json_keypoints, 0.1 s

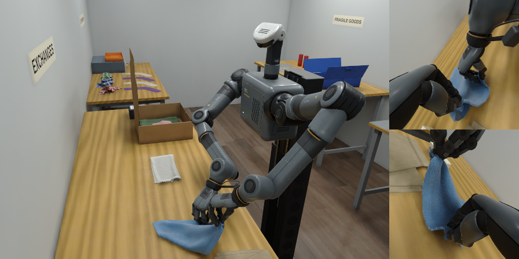R 411 264 40, 1 1 -100, 86 51 1, 2, tips 16 35 124, 24 53 126, 6 54 125, -13 49 122. L 390 375 143, 6 -5 -100, -75 66 -8, 0, tips 17 -39 123, 23 -47 124, 6 -52 125, -13 -47 121. Base. Camera 691 1153 860, -23 -88 -41, -97 25 1
{"right": {"points": [410.0, 262.2, 159.5, 401.5, 258.0, 39.4, 420.1, 269.1, 39.7], "thumb": [16.0, 35.4, 124.0], "index": [24.0, 52.7, 125.5], "middle": [5.6, 54.4, 125.0], "ring": [-12.7, 49.2, 121.9]}, "left": {"points": [383.0, 381.4, 262.2, 382.3, 381.6, 141.8, 397.3, 368.4, 143.4], "thumb": [16.7, -39.4, 123.1], "index": [23.5, -46.9, 123.7], "middle": [5.6, -51.7, 125.4], "ring": [-12.6, -47.3, 121.4]}, "base": [0.0, 0.0, 0.000]}

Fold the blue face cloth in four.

{"right": {"points": [413.7, 255.1, 179.5, 405.9, 251.1, 59.4, 423.0, 261.4, 59.6], "thumb": [22.0, 72.6, 105.4], "index": [21.9, 30.4, 114.5], "middle": [5.6, 42.8, 119.0], "ring": [-12.2, 47.8, 121.3]}, "left": {"points": [386.6, 381.4, 272.4, 385.9, 381.5, 151.9, 400.9, 368.4, 153.5], "thumb": [22.0, -72.4, 106.2], "index": [21.5, -28.5, 114.9], "middle": [5.6, -39.4, 119.1], "ring": [-13.0, -47.1, 121.3]}}
